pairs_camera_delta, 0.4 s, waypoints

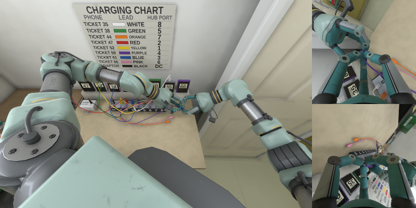R 133 33 611, -79 38 48, -61 -51 -60, 6, tips 0 -10 131, 10 5 132, -11 5 132. L 112 14 588, 77 38 52, -31 92 -22, 0, tips 0 8 147, 5 -3 145, -8 -6 147. Base. Head 33 50. Camera 598, 0 -64 -77

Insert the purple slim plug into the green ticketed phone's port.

R: position x=+0 y=+0 z=-1 grip=+1 thumb thumb_x=+0 thumb_y=-1 thumb_z=+0 index index_x=+1 index_y=+1 index_z=+0 middle middle_x=-1 middle_y=+0 middle_z=+0 | L: position x=+0 y=+0 z=+0 rotation rx=+0.0 ry=-0.1 rz=+0.0 thumb thumb_x=+0 thumb_y=-10 thumb_z=-6 index index_x=-9 index_y=+6 index_z=-6 middle middle_x=+12 middle_y=+8 middle_z=-8 | base forward=+0 left=+0 turn_left=+0.0 | head pan=-0.2 tilt=+0.0
